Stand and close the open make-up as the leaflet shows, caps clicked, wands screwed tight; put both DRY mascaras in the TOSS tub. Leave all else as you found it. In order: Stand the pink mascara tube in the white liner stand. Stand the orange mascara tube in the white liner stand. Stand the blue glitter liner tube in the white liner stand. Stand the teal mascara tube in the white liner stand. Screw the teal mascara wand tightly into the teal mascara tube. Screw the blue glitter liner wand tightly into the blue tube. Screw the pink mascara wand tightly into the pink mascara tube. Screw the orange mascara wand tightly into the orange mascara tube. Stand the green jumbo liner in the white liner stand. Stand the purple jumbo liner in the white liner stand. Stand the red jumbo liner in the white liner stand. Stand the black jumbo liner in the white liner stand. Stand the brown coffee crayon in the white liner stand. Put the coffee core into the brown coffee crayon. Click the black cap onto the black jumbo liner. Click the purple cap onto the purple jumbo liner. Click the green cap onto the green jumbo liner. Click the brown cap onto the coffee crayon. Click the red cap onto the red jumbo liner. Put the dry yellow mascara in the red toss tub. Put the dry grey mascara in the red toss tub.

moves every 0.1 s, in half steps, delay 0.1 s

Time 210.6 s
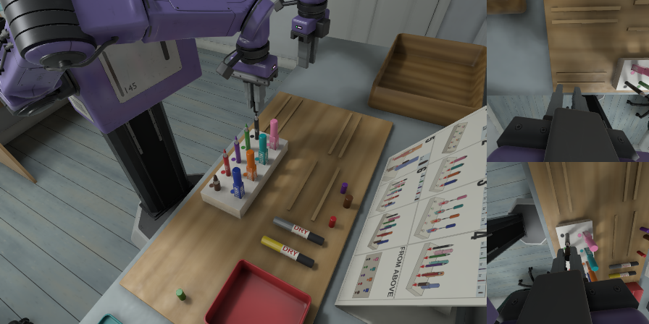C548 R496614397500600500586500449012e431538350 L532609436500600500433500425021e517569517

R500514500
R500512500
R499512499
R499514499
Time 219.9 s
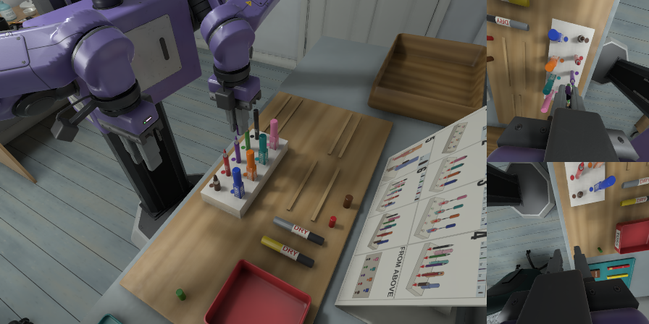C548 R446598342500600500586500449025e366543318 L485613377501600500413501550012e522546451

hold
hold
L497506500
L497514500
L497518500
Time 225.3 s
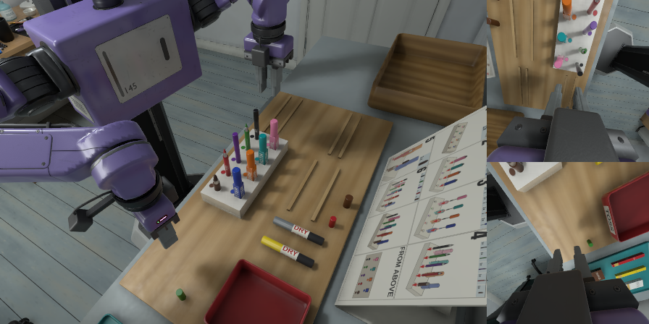C548 R454624311499600501566501425025e372555311 L509603404500600499414501550025e526552487

R520574412497526500500 L589472601
R517556433497520500500 L568480579
R509534459499512499500 L542488548
R504516479 L520494525
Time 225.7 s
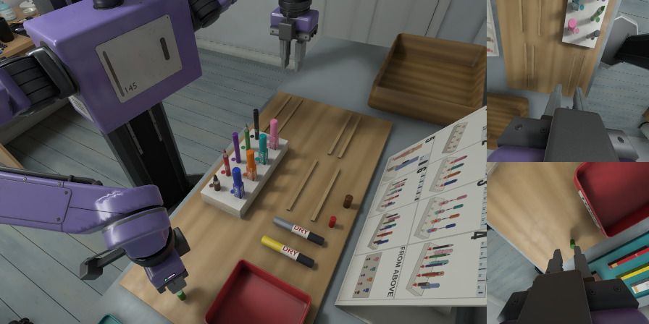C548 R457634299499600500556501417025e376558310 L521599418500600499414501550025e524557500

hold
R500500497499502499500
hold
hold
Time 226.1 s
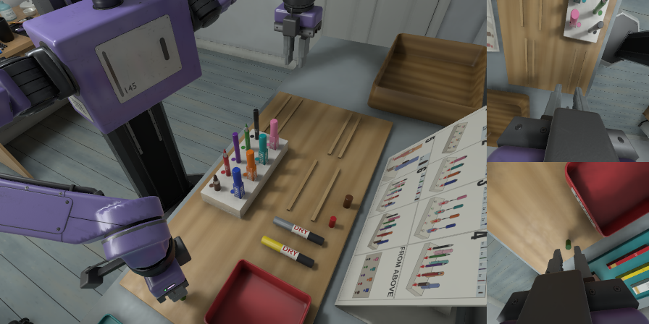C548 R457636297500600500555500416025e377559310 L522599420500600500414500550025e523558503

hold
R500522500
R500542497
R500558497e510526493
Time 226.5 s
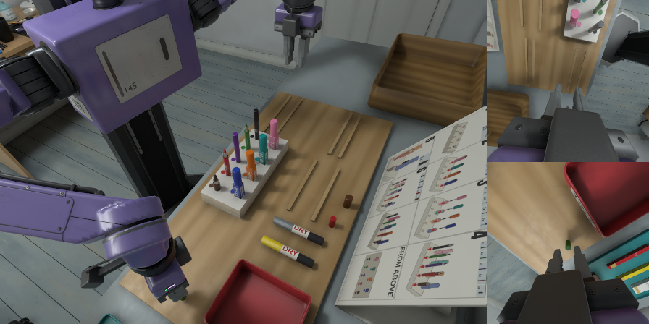C548 R457637298500600500555500416025e377559310 L522599420500600500414500550025e523558503

R500554497
R500538500
L500500500
hold
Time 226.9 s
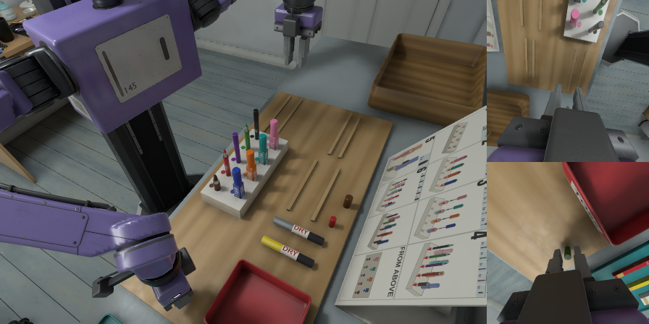C548 R457645297500600500555500416025e379563309 L522599420500600500414500551025e523558503

R500502500
hold
hold
R500500500500500500475
hold
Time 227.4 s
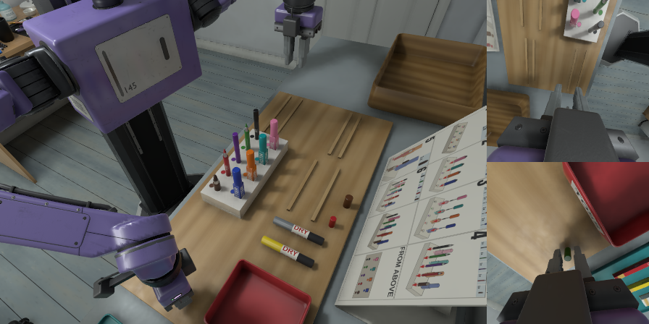C548 R457646297500600500555500416025e379563309 L522599420500600500414500550025e523558503

hold
hold
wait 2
R502468504
R505436513500498500500
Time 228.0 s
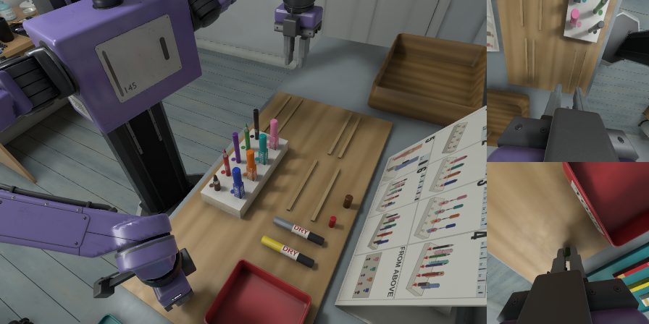C548 R457646297500600500555500416012e379563309 L522599420500600500414500550025e523558503

R514404535
R521388562500496500500e502450516
R530380584500494500500e510446518
R535380597501494501500e520442522
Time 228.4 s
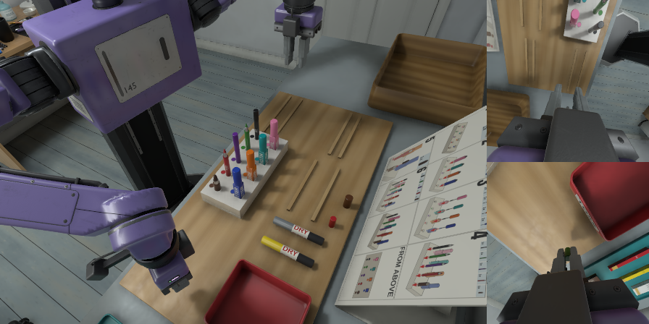C548 R459633302500600500555499417012e378557310 L522599420500600500414500550025e523558502

R539386607501492501500e533438526
R543398615501492501500e542436531
R547414628501492501500e552438535
R550428636501492501500e560442538
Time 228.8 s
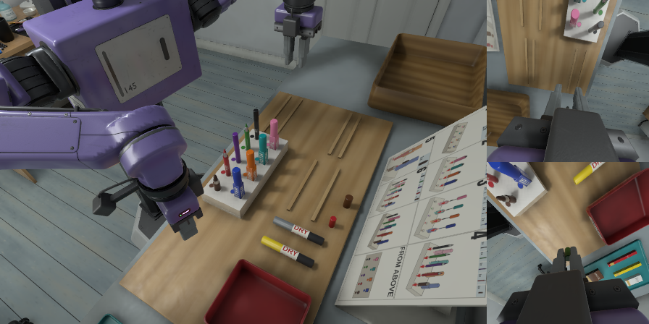C548 R466612320500600500559500419012e384545316 L522599420500600500414500550025e523558502

R553442642500492500500e568448542
R553454644500490500500e575452546
R553466647500490500500e581458552
R555476649503490500500e584464557
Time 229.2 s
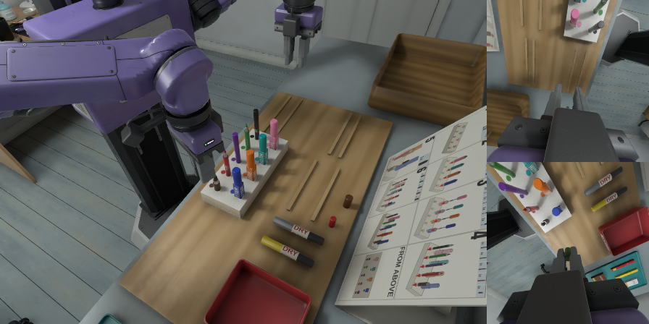C548 R473604340500600499562499422012e392538321 L522599420500600500414500550025e523558502

R556494650503490500500e589474560
R556514650501490499500e594486561
R553538644501492499500
R549556635501492499500
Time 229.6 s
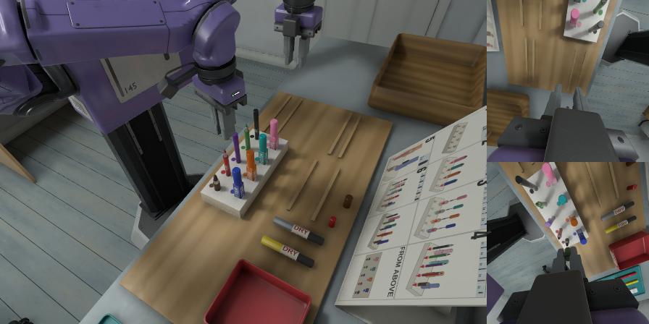C548 R482601364499600499567500426012e407533331 L522599420500600500414500550025e523558502

R541560611
R532552585501494499500
R520534552
hold
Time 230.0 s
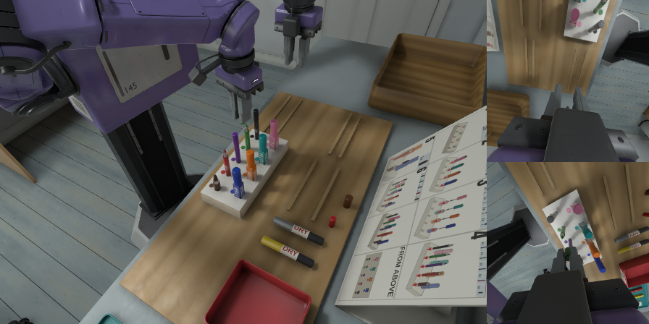C548 R489611385499600499570500429012e422534342 L522599420500600500414500550025e523558502

R503506508
hold
hold
hold
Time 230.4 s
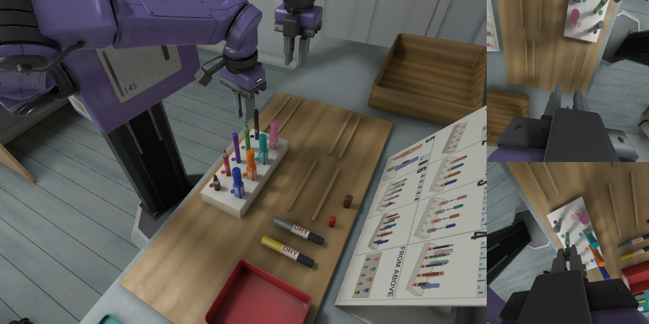C548 R490612387500600500570500429012e423535343 L522599420500600500414500551025e523558502

R500508500
R499516501e506510494
R499520501
R499518501
R500514500
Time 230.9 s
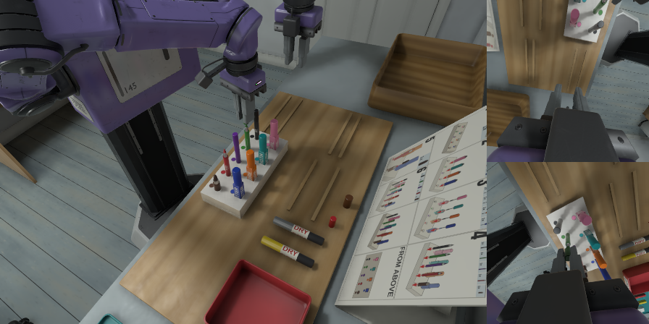C548 R490614387500600500570500429012e424536342 L522599420500600500414500550025e523558503

R500512500
R500512500
R499514499
hold
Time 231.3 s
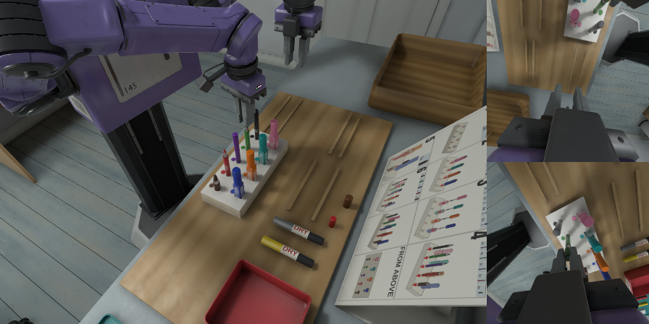C548 R490617387500600500570500429012e424537342 L522599420500600500414500550025e523558503

hold
R500502500
hold
hold
R500508500
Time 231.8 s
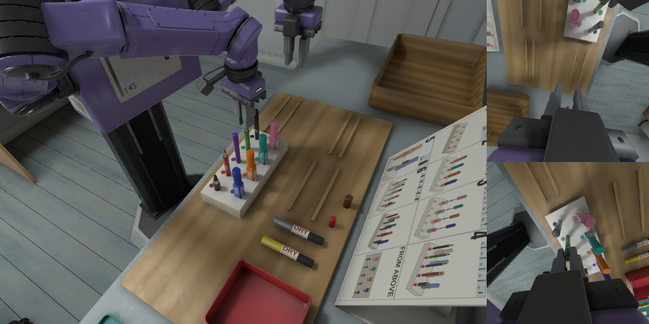C548 R490618387500600500570500429012e425537342 L522599420500600500414500550025e523558503

R500514500
R500522500
R500522500
R500516500
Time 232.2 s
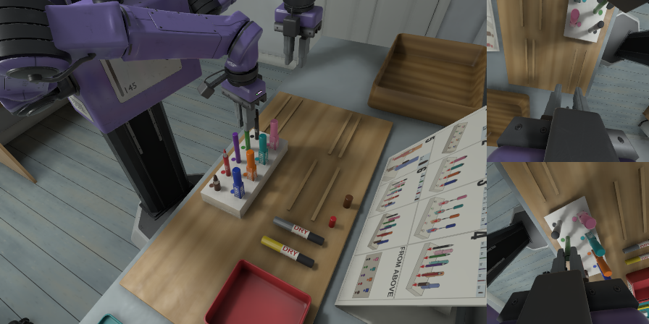C548 R490620387500600500570500429012e425538342 L522599420500600500414500550025e523558503

hold
R499506499
R499498499
R499490499
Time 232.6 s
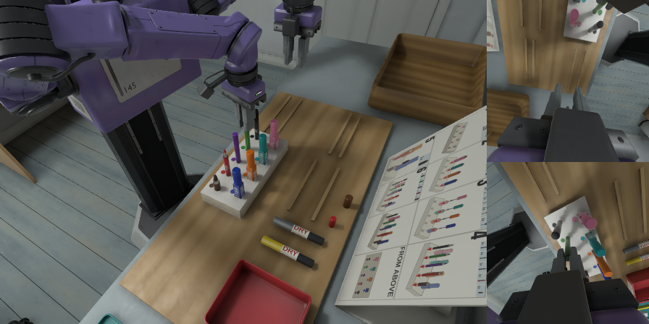C548 R490620387500600500570500429012e425538342 L522599420500600500414500551025e523558503

R500482500
R500482500
hold
hold
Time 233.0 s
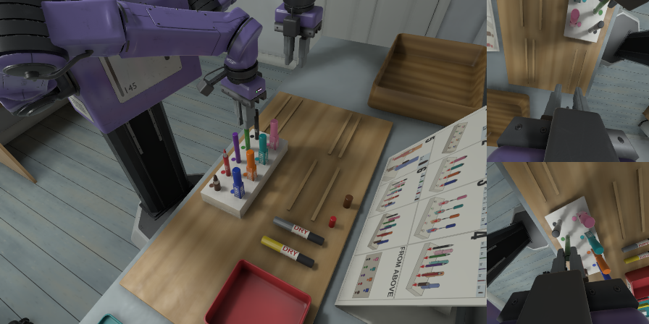C548 R490618387500600500570500429012e424537342 L522599420500600500414500550025e523558502

hold
hold
R500506500
R500510500
R500514500e506512494
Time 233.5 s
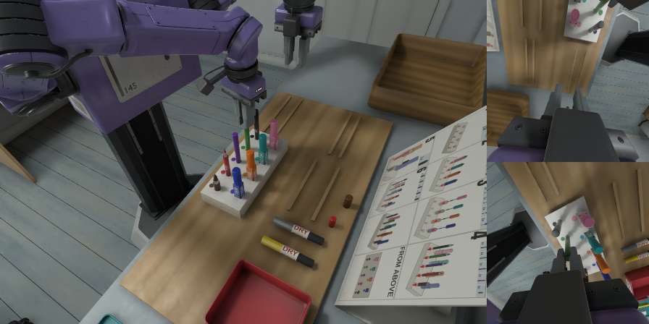C548 R490618387500600500570500429012e424537342 L522599420500600500414500550025e523558502

R500512500
hold
hold
hold
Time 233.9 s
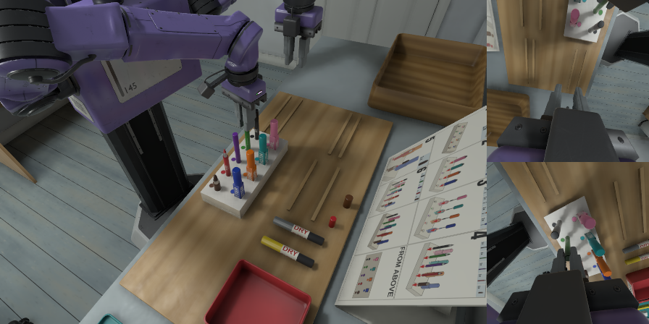C548 R490620387500600500570500429012e425538342 L522599420500600500414500550025e523558503

hold
R500500500500500500513
hold
hold
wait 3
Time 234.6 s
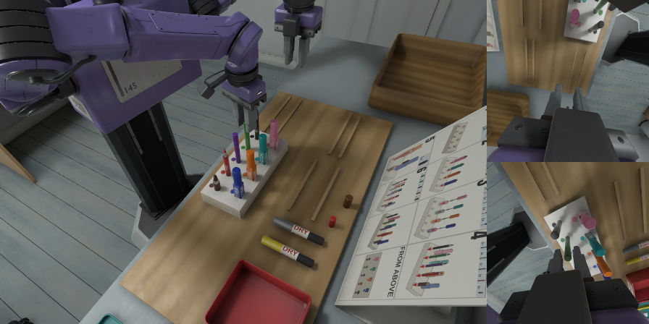C548 R490620387500600500570500429025e425538341 L522599420500600500414500550025e523558502

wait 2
R499474501 L508510477500498500504
R494450494 L516524452500494500500
R472436471 L526540417500490500500
R448442439e428474457 L534552394500486500500e529490403
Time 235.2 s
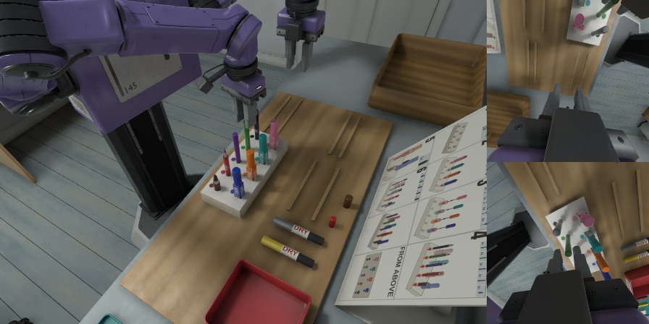C548 R490615387500600500570500429025e424537342 L524601416500600500413500549029e524557500

R423456413e404482436 L538560379500484500500
R408466399e389490428 L539564372500484500500
R403472394e379498429 L541566370499484499500
R400476394e374506435 L542566372499484499500
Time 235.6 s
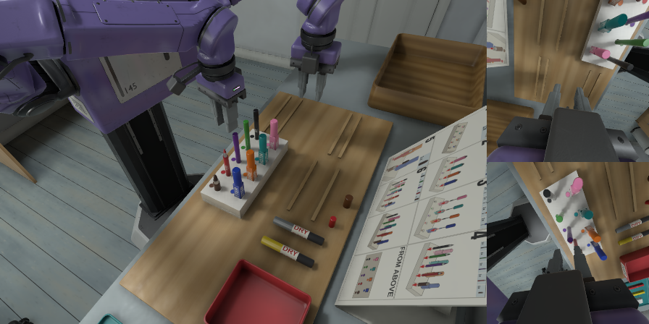C548 R478608373500600500570500429025e410533333 L530610396499600501409499541029e528555482

R400476394e370514442 L542566372496484499500
R400476391e367522451 L542566372496484499500
R400476391e366532461 L541566370496482499500
R400476391e366540469 L542566372499482499500
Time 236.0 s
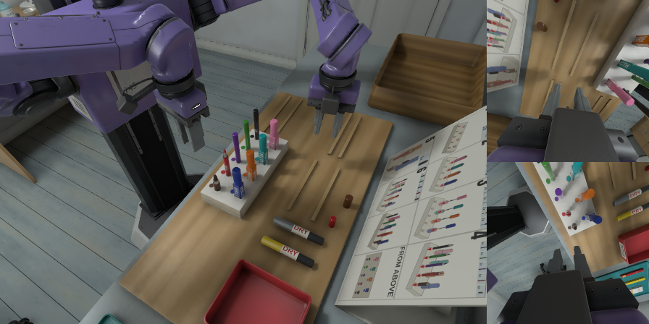C548 R460603353501600500570500429025e383536321 L538622373499600501405499532029e529560456

R400478394e372548478 L542564372499484499500
R404478398e384550486 L542560377499484499500
R419482414e404548491 L533552396497486497500
R437486432 L525540419497490497500
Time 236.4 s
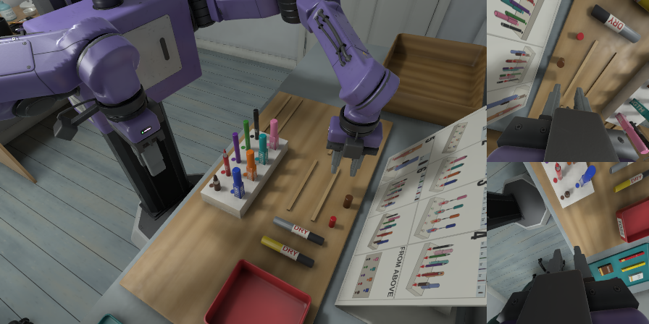C548 R445599337501600500570500429025e363544318 L545632353499600501403499523029e521569432

R461492460 L516526452497494497500
hold
R494498494
hold
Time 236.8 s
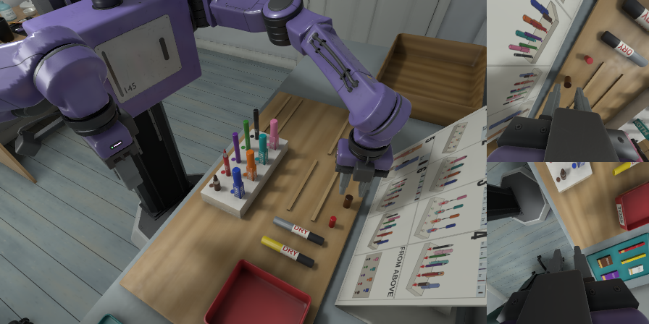C548 R440598331500600500570500429025e357548317 L547635347500600500402500521029e515573424

hold
hold
L499520499
L499542499
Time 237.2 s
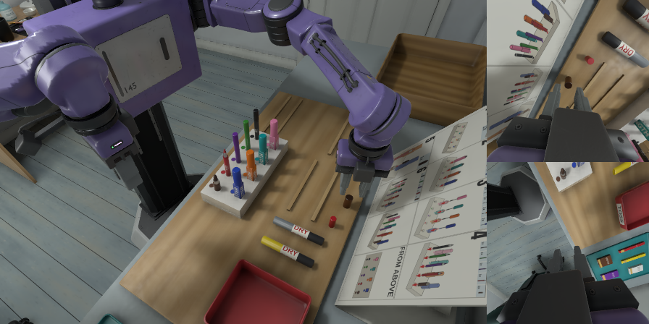C548 R440598331500600500570500429025e358547317 L547635347500600500402500521029e515573425

L499558499
L501556499
L500538500
hold
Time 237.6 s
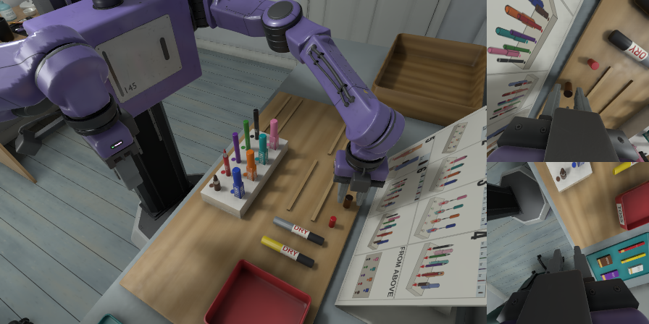C548 R440598331500600500570500429025e358547317 L547645347500600500402500520029e515578423

hold
hold
hold
L500500500500500500471
hold
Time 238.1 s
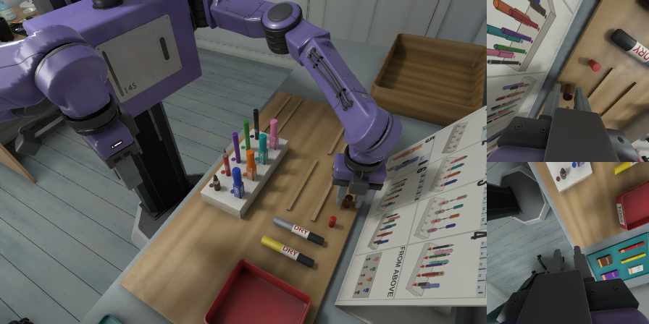C548 R440598331500600500570500429025e358547317 L547645347500600500402500521029e515578424

hold
hold
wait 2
L499470499
L494438500
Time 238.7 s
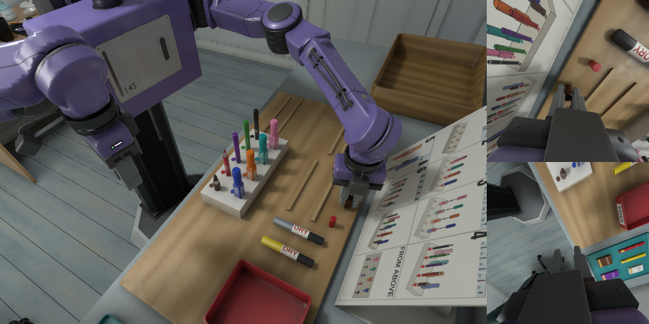C548 R440598331500600500570500429025e358547317 L547645347500600500402500521016e515577424

L480400503500502500500e513448521
L466378507500504500500e515436528
L452366507500506500500e511428529
L442362509501508501500e502424524
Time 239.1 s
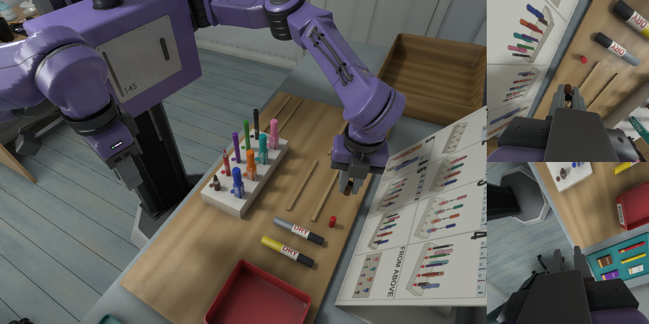C548 R440598331500600500570500429025e358548317 L543630347501600500402501522016e517571426

L430366510501508501500e498424526
L415376513501510501500e495428526
L394398515501514501500e495436528
L375424519501516501500
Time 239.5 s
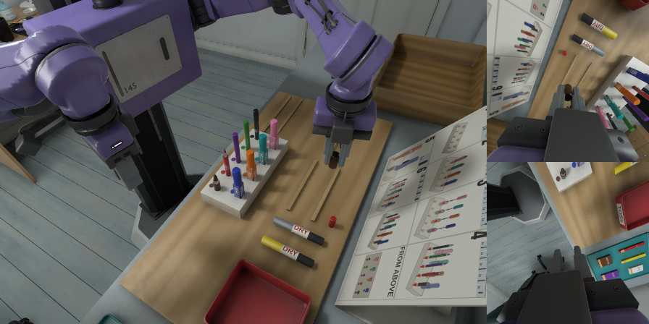C548 R440598331500600500570500429025e358547317 L530606349501600500404501528016e517556432

L360452519501518501500
L353474521501518501500
L349494522501518501500e490472507
L349510522501518501500
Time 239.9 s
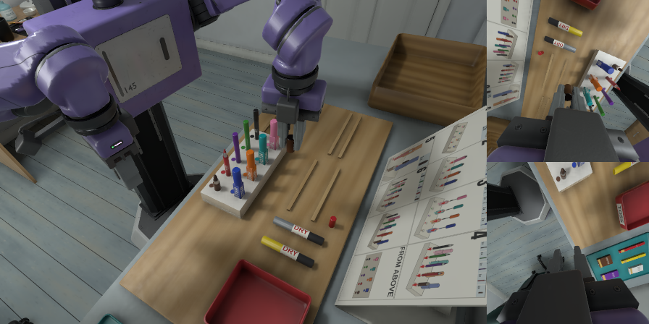C548 R440598331500600500570500429025e358547317 L510600351501600500407501536016e516549435

L353534521501518501500
L363556519500518503500
L377582516500516503500e492520473
L394596515500514503500e496534469
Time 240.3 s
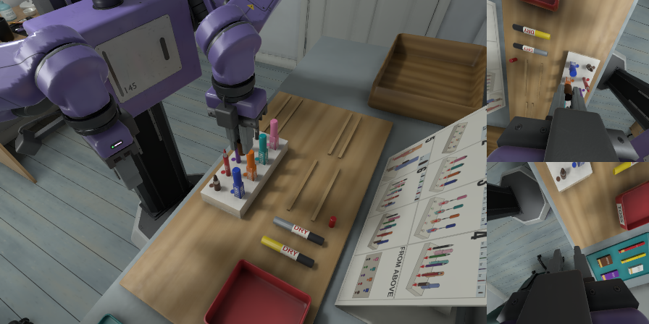C548 R440598331500600500570500429025e358547317 L487606354501600500411501545016e514546434

L417594512e496536469
L439576509500508500500e497532475
L465548505e495516485
Le498510493
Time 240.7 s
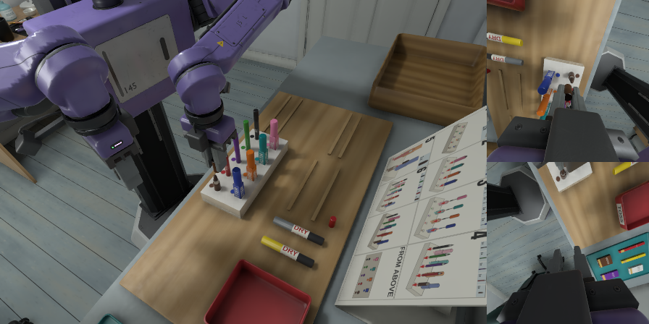C548 R440598331500600500570500429025e358547317 L473621356501600500414500550016e513552428

hold
L499502501
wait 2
L500508500
L500516500
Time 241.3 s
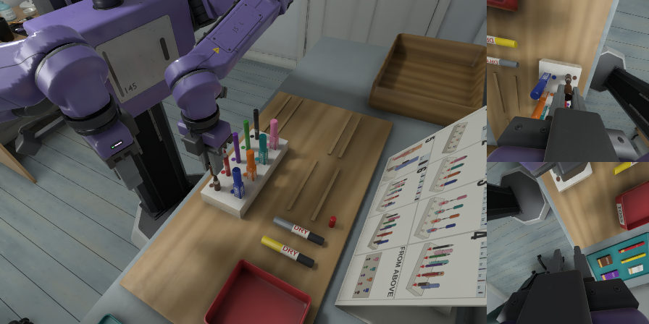C548 R440598331500600500570500429025e358547317 L472622356501600500414500551016e513553428

L499526501
L499530501
L499526501
L500518500
